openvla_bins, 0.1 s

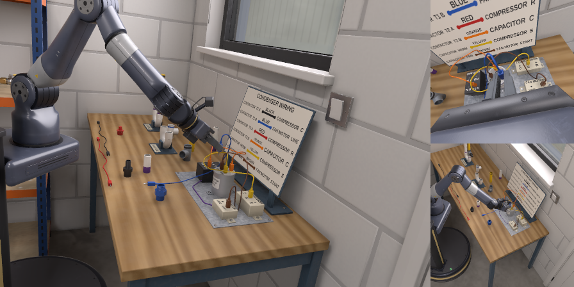R 6 8 1088, 62 56 54, 44 32 -84, 11. Base. Camera 517, 12 -95 -30

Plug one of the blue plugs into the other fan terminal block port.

131 142 115 130 133 126 0 128 128 128
